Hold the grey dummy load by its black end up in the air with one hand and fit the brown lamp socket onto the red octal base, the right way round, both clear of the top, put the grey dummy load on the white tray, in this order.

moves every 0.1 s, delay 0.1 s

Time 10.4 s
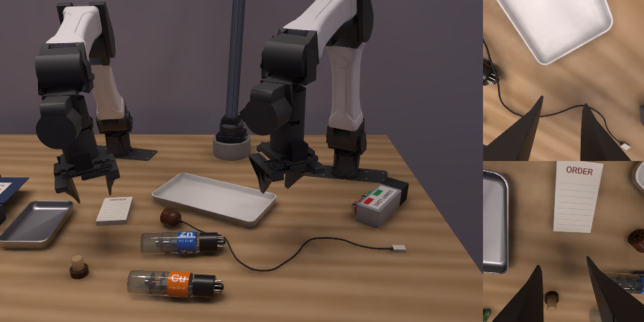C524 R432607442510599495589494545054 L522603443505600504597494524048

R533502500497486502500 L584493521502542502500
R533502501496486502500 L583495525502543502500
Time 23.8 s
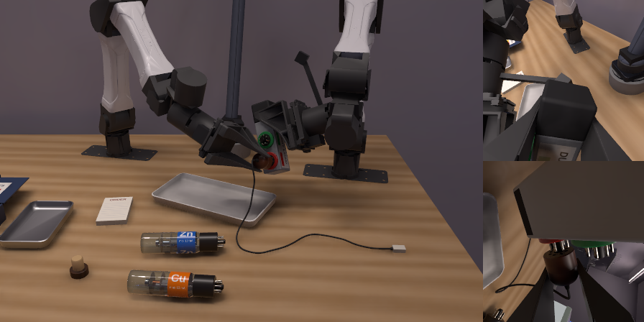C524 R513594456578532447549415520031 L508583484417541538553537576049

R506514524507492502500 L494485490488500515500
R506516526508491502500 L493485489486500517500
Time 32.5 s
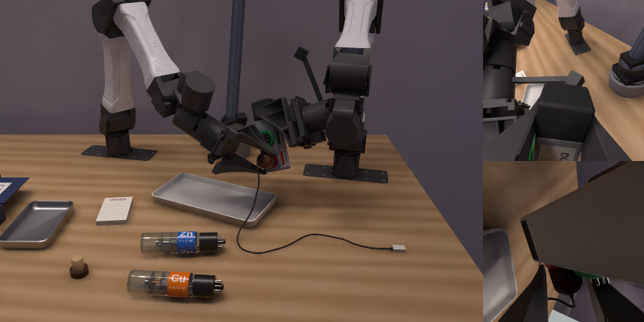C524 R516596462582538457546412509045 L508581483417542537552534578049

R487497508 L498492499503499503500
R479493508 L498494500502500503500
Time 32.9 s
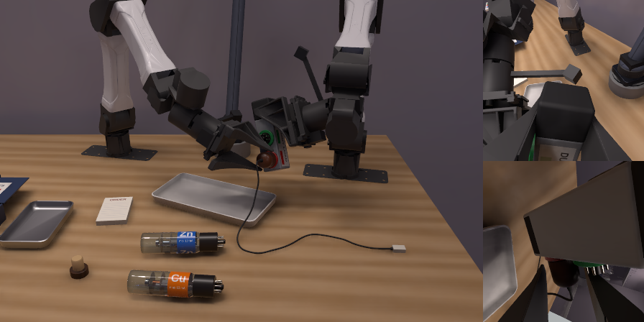C524 R511594462582538458547412511044 L508580484417542538552533579049

R461489500502500499500 L500508514490514494500
R458495494503503497500 L502517520484521490500
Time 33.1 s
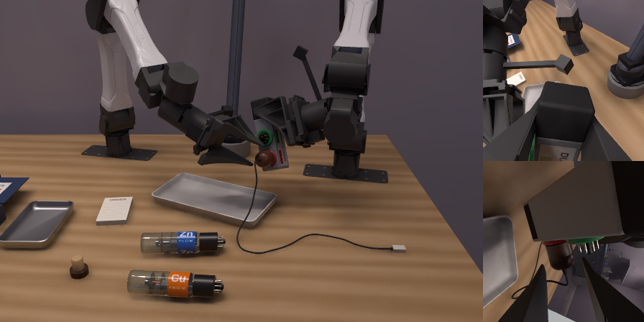C524 R506591462582537457546412511044 L508580485419543540556534576049

R456501492504505497500 L505524522480527486500
R455503490503506496500 L509528522477530485500
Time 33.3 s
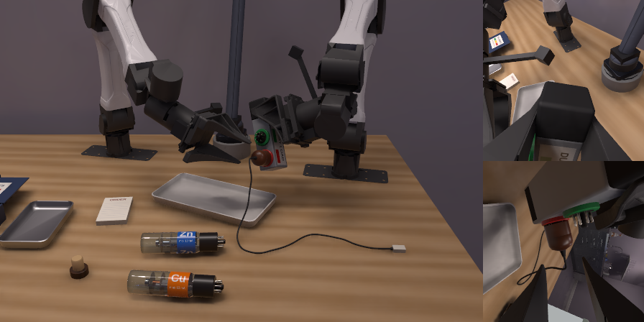C524 R499591460581538455546411508044 L508583489427551546566537565049

R454500490502506496500 L513530519475532484500
R454499491501506495500 L516529515474533485500
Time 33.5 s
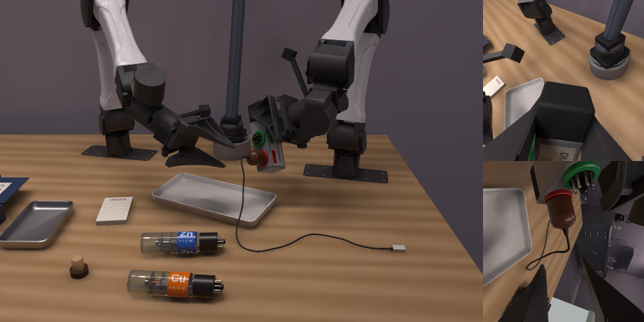C524 R491593458579538451545411504044 L509586492438561550578538550049

R455499493501507495500 L518528511474533485500
R455500495500507495500 L519526507474534485500
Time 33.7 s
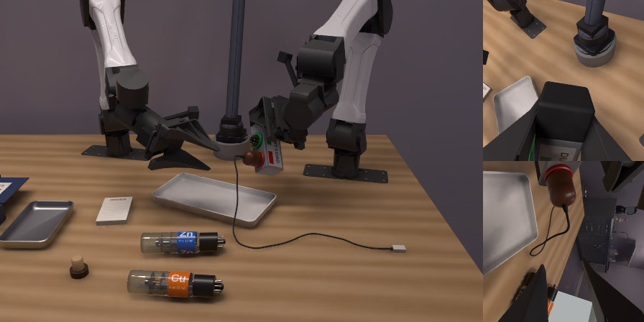C524 R483593456577537448544410501044 L510590494450570551587538532049

R456501497500507495500 L520524503474534486500
R456500498500507495500 L521522499474534486500
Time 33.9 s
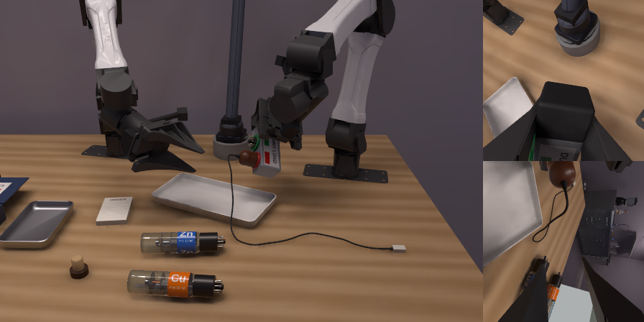C524 R476594456574537444543410497044 L512593495463579549593535513049

R456500500500508494500 L521519495474534487500
R457500503499508494500 L521516492474535487500
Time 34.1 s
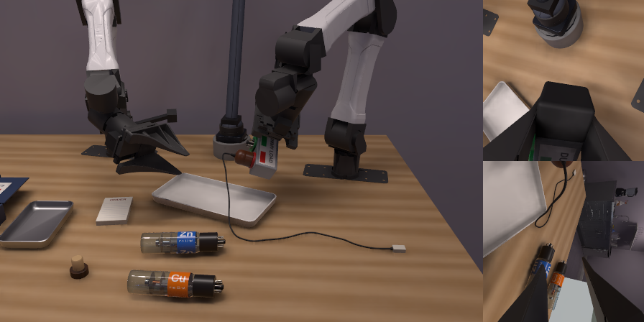C524 R469595455572536441541409495044 L515596496475586544595531494049

R461501505499507494500 L520513488474535488500
R468500505499505495500 L518510484474535488500
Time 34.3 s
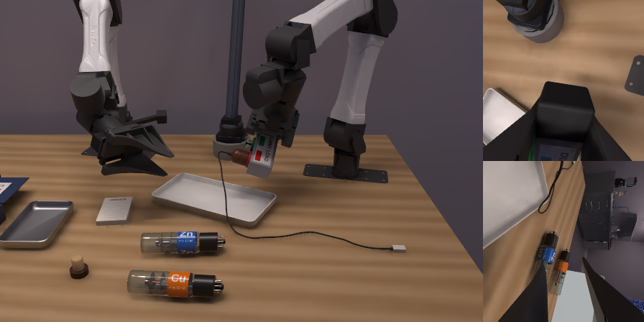C524 R461596456569535437539408492044 L517598495486592536594524475049

R478498505498503496500 L516507480474535488500
R486497505498501497500 L513504478474536489500
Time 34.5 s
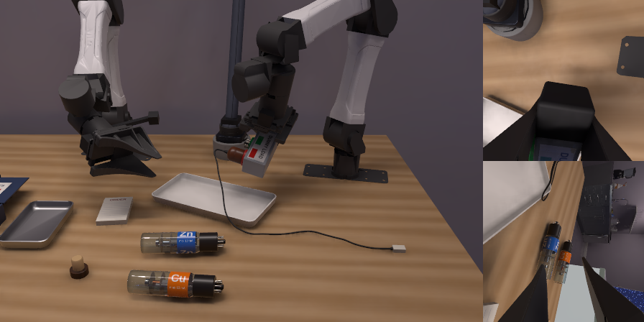C524 R457597456567534434537408490044 L518599493495596527589516457049

R493496504 L508502476475537492500
L502501475478538496500
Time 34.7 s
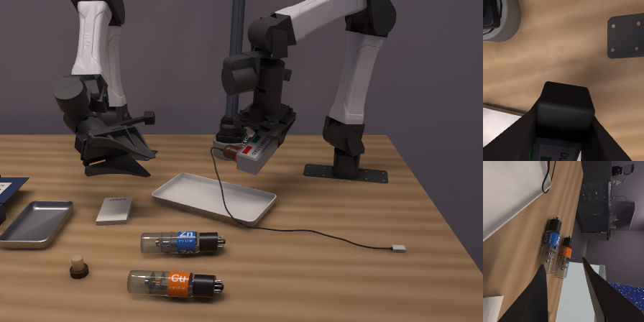C524 R455597457567533434536407490044 L519599491503599515580507441049

L499501477484540499500
R501497502499499499500 L496502479489542501500
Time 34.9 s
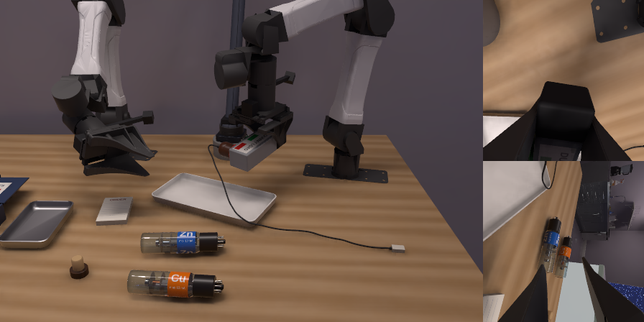C524 R455596457567533434536407490044 L519599489506600506569500428049

L493502482494544502500
L491502484496545503500
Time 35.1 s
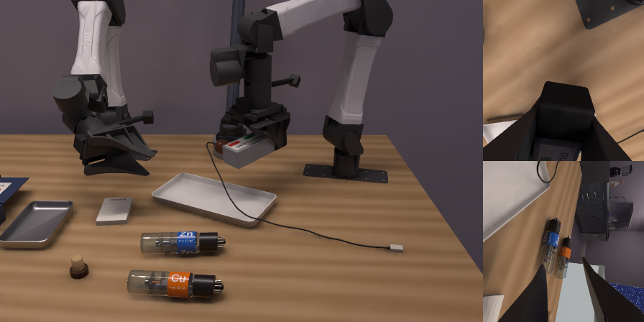C524 R455596457567533434536407490044 L518600487506600502554498416049

L488501484498546504500
L487501485498547504500
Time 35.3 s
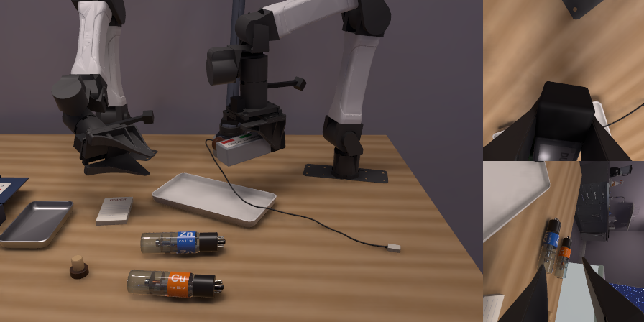C524 R455596457567533434536407490044 L517600485505600500536498407049

L485501485498547504500
L482501486498548504500
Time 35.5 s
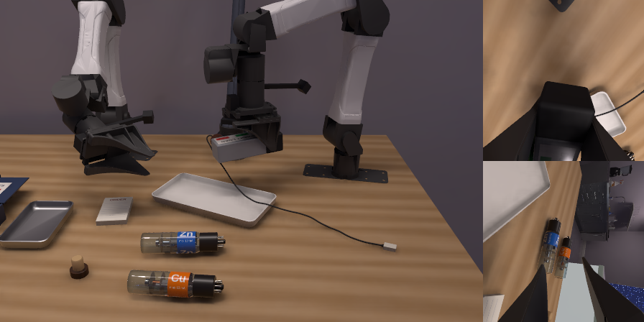C524 R455596457567533434536407490044 L516600484504600499516498401049

L478502486499547504500
L471504484501546504500
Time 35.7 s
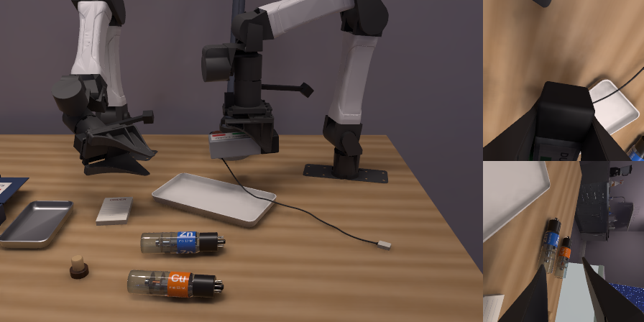C524 R455596457567533434536407490044 L514600483502600498495498400049

L460509470501540504500
L449516455501534504500
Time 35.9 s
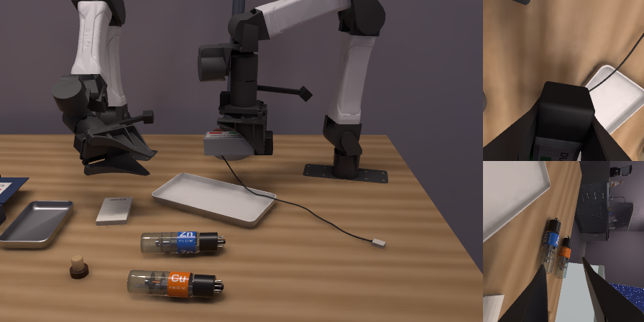C524 R455596457567533434536407490044 L510601480502600499477499403049

L446526444501526505500
L450534440501520505500
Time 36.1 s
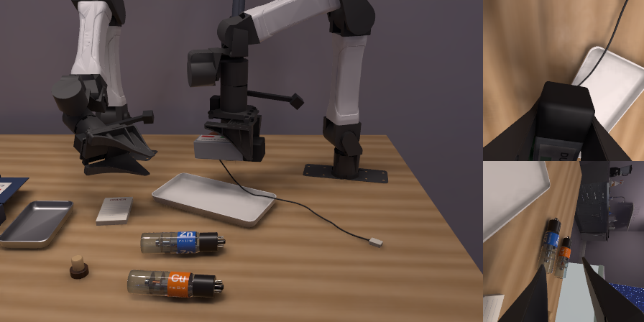C524 R455596457567533434536407490044 L503604473502600500465500406049

L464535451501515504500
L476531465
